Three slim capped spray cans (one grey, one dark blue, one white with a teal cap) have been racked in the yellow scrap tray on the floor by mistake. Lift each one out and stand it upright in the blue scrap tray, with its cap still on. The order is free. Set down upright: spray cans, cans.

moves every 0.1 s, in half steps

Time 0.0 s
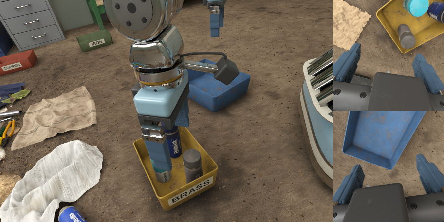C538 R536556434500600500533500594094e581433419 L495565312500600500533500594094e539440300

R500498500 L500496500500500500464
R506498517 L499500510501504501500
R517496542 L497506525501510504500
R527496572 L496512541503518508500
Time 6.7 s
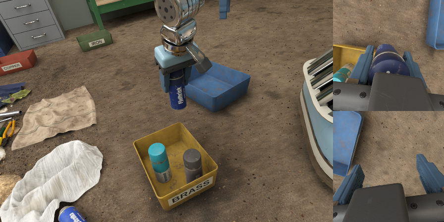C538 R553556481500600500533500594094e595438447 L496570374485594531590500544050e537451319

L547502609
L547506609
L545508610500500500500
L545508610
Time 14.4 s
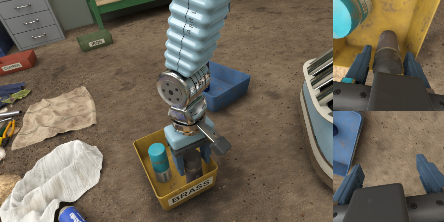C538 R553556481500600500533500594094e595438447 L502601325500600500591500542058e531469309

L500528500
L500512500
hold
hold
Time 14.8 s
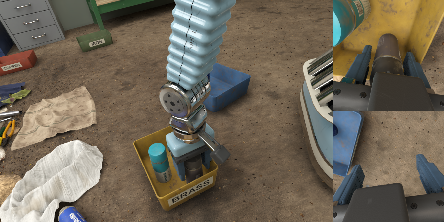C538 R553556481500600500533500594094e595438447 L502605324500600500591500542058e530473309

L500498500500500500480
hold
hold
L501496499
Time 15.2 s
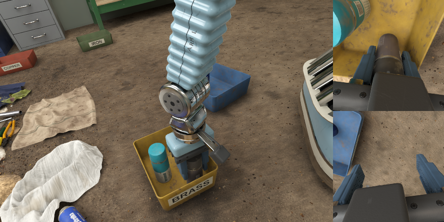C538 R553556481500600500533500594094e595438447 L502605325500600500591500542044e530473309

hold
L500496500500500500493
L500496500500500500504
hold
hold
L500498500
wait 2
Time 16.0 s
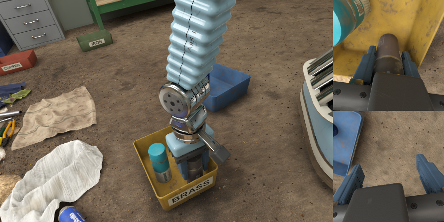C538 R553556481500600500533500594094e595438447 L502605324500600499591500542044e530473309

hold
L500474500
L500450500
L499422501
L503410503
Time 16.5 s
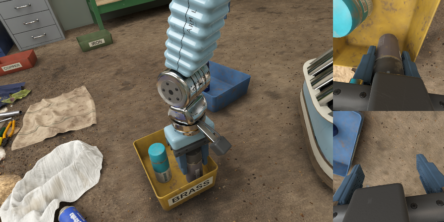C538 R553556481500600500533500594094e595438447 L502597324500600500591500542044e531465309

L504414510
L507434516500498500500
L507462513
L503482506
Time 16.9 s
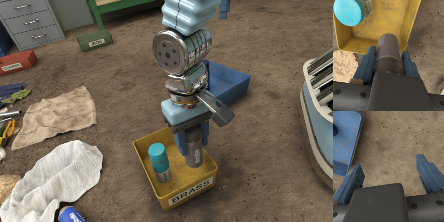C538 R553556481500600500533500594094e595438447 L503584327500600499590500543044e534453309

hold
hold
hold
L509480517500496500500
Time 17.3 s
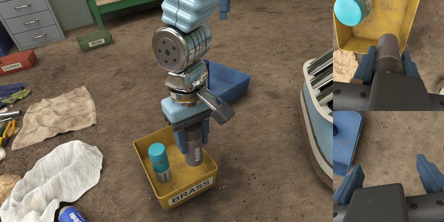C538 R553556481500600500533500594094e595438447 L503584327500600499590500543044e534453309

L517464540500492500500
L530458569500484500500
L538464589501478499500
L545474605500472500500
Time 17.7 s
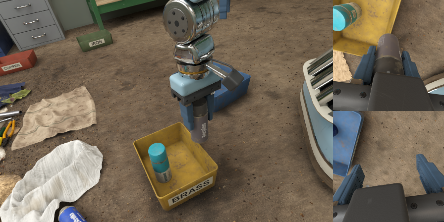C538 R553556482500600500533500594094e595438447 L509577341500600500585500553044e538447318

L547486609500468500500
L550496612500464500500
L547500612501462499500
L548502613503460500500
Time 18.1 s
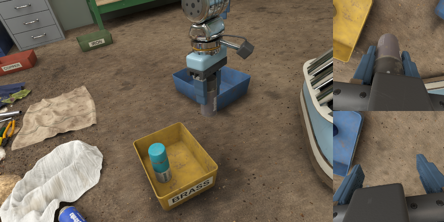C538 R553556481500600500533500594094e595438447 L518576363501600500569500572044e545446335

L547502612501458501500
L548502610501458501500
L550502612500458500500
L548502610500460500500
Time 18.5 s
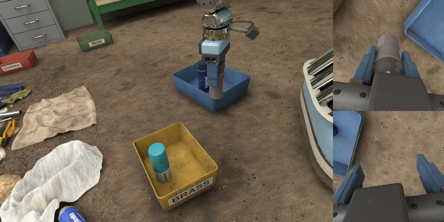C538 R553556482500600500533500594094e595438447 L528577385500600499545500589044e555450352

L547502612501460501500
L547504612503462500500
L547510612503464500500
L545524607503468500500
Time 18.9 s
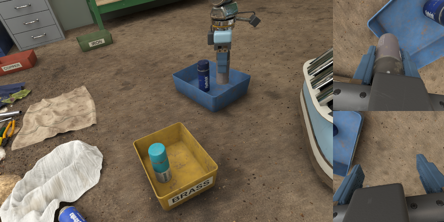C538 R553556482500600500533500594094e595438447 L537579407500600500521500598044e567457365

L545538602501472501500
L538558589501478501500
L531574574501484501500
L520584548
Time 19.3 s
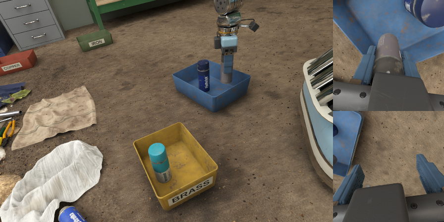C538 R553556482500600500533500594094e595438447 L544592424500600499507501600044e575475374

L511580525503496500500
L503564508
L499546501
L497526500
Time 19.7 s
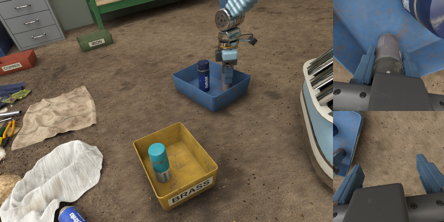C538 R553556482500600500533500594094e595438447 L545604426500600500506500600044e577492374

L499514499
hold
hold
L500500497500500500518
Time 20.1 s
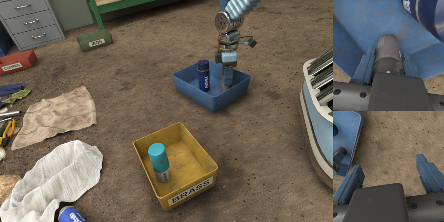C538 R553556482500600500533500594094e595438447 L545605426500600501506499600044e577494374

hold
hold
hold
L500492500
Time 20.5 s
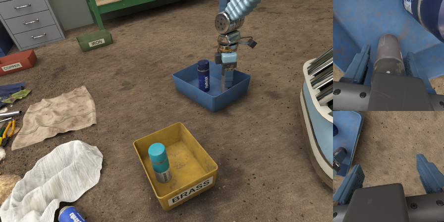C538 R553556482500600500533500594094e595438447 L545606426500600500506500600062e576495373

L500474500
L500452500
L499420499
L496400493
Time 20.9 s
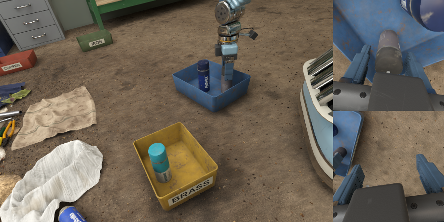C538 R553556482500600500533500594094e595438447 L545595426500600501506499600062e576486375

L483392472
L467404448499498499500
L449428424499494499500
L438454407497492500500
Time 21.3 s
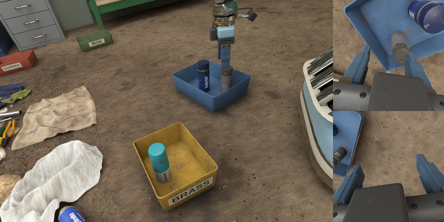C538 R553556482500600500533500594094e595438447 L538579415500600501504499600062e572464371

L432478398499492501500
L429490395500492500500
L432500395500490500500
L431504394499488499500
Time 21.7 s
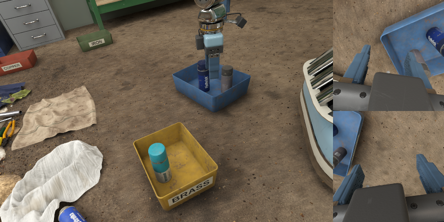C538 R553556482500600500533500594094e595438447 L524578395500600501498499600062e562456361

L432506395499488499500
L431506397500488500500
L431506397499490501500
L431506397499490501500
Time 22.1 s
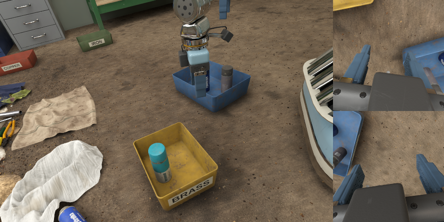C538 R553556482500600500533500594094e595438447 L511580375500600500490500600062e551456350

L431506397500488500500
L431506397500488500500
L429508395500490500500
L431506397500490500500
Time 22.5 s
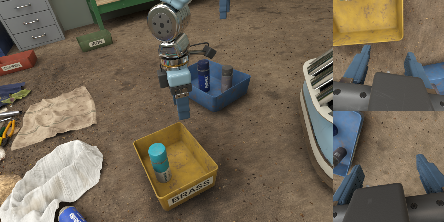C538 R553556482500600500533500594094e595438447 L497582354500600500483500598062e542458337

L432506398500492500500
L436506402499492501500
L443506415499494501500
L455504432500494500500
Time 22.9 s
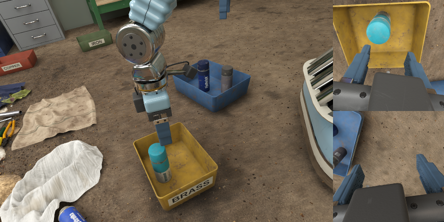C538 R553556482500600500533500594094e595438447 L485583336500600500478501598062e535462325

L467500451
L477500466
L489498483
hold
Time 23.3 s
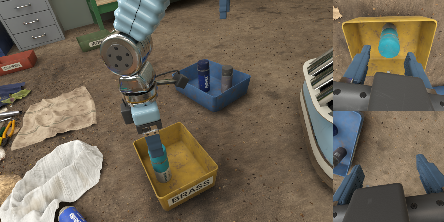C538 R553556481500600500533500594094e595438447 L481584330501600500477500597062e533465319

hold
hold
L500514503
L500536503
L500560503
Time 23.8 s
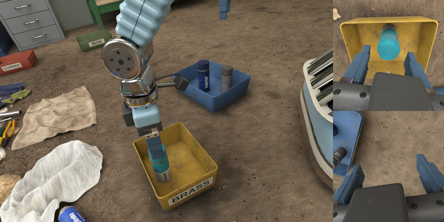C538 R553556481500600500533500594094e595438447 L481587331500600500477500597062e533468320

L500572500501500501500
L500570500
L500562500
L500544500
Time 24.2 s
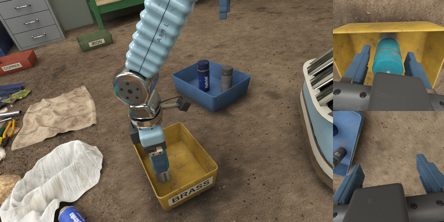C538 R553556481500600500533500594094e595438447 L481601331500600500477500597062e532481320

L500530500
L500512500
hold
L500498500
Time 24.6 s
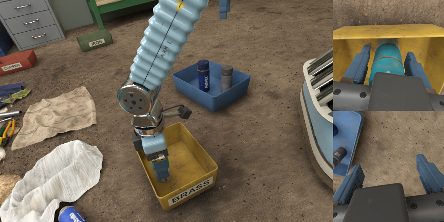C538 R553556481500600500533500594094e595438447 L481605331500600500477500597062e532485319

L500496500500500500478
hold
L500496500
hold
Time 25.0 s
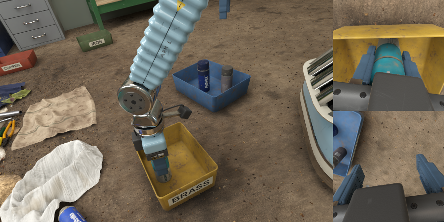C538 R553556481500600500533500594094e595438447 L481605331500600500477500597045e532486320

hold
L500496500500500500494
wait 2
L503478503
L504456507
L513432521
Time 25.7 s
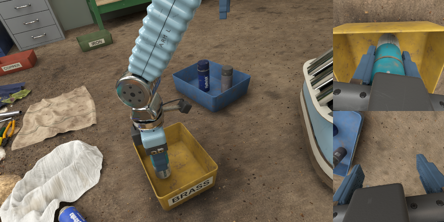C538 R553556481500600500533500594094e595438447 L481600332500600500477500597045e532482320

L521424535500500500500
L531424554
L535434561
L535450558
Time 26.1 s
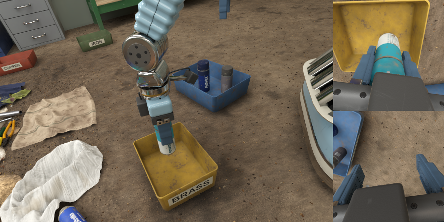C538 R553556481500600500533500594094e595438447 L487587342499600500477500597045e535467326

L528464548
L517480528
L507490510
hold
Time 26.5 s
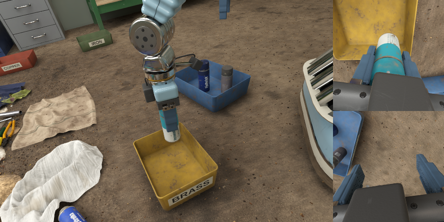C538 R553556481500600500533500594094e595438447 L490583347500600500477500597045e538462331

hold
hold
L513486521
L525474545
L541464572
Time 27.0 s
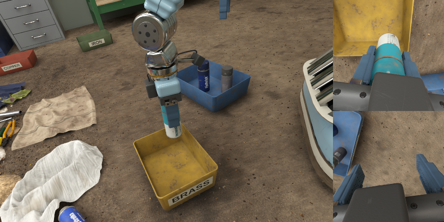C538 R553556482500600500533500594094e595438447 L492581351500600500477500597045e539460333

L550460586
L557460596
L559458599
L561458600
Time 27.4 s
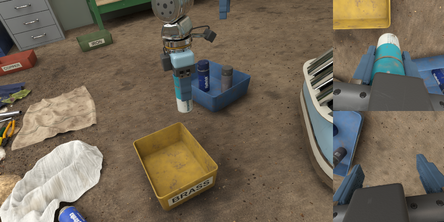C538 R553556481500600500533500594094e595438447 L502574369500600500477500597045e548453344

L561458603
L559460602
L559462602
L559468602
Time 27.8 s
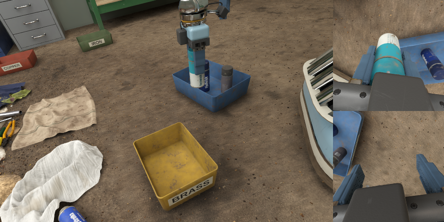C538 R553556482500600500533500594094e595438447 L514567389500600500477500597045e558450355

L559480605
L558506600
L555534592
L541570566
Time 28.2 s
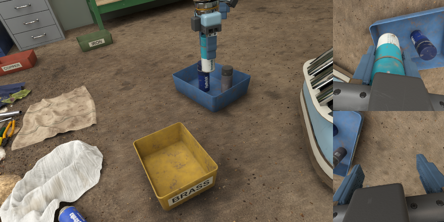C538 R553556482500600500533500594094e595438447 L525568409500600499477501597045e567456365

L524596541
L510614518
L503614506
L499606499
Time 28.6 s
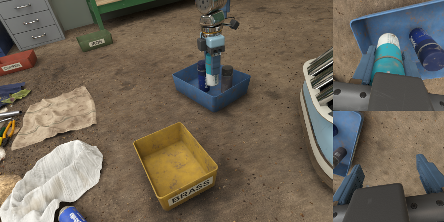C538 R553556482500600500533500594094e595438447 L529588415500600499477501597045e568476370

L497590497
L497568497
L499548499
L499526499
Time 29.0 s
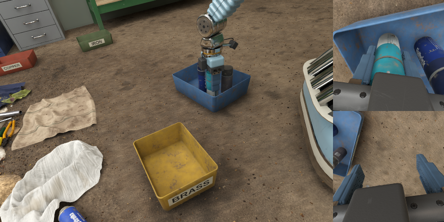C538 R553556482500600500533500594094e595438447 L529603415500600500477500597045e567491368

L499514499
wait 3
L500496500
hold
hold
